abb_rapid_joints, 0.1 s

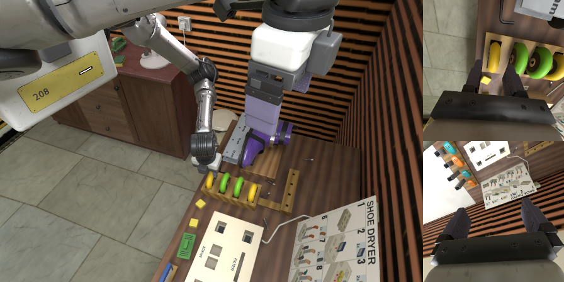R joints 117 -5 -108 42 -57 97 -135, 620 36 667, 0 0 -100, 0 100 0, 94. L joints 20 40 -60 108 32 -95 -19, 344 229 110, -3 20 -98, 97 24 1, 40. Torso joints 562. Base. Camera 713 -239 878, -42 55 -72, 82 58 -3
T_ROB_R: MoveAbsJ [117.2,-5.2,-108.0,41.7,-57.2,97.5,-135.3], vmax, fine, tool0;
T_ROB_R: g_MoveTo 94.0;
T_ROB_L: MoveAbsJ [19.7,39.7,-59.7,108.3,32.2,-94.6,-19.4], vmax, fine, tool0;
T_ROB_L: g_MoveTo 39.8;
Set_torso [562.4];
Set_base [0.0,0.0,0.0];

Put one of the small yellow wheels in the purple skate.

T_ROB_L: MoveAbsJ [19.8,39.4,-59.5,107.8,32.9,-94.8,-19.5], vmax, fine, tool0;
Set_base [0.1,-0.2,0.0];
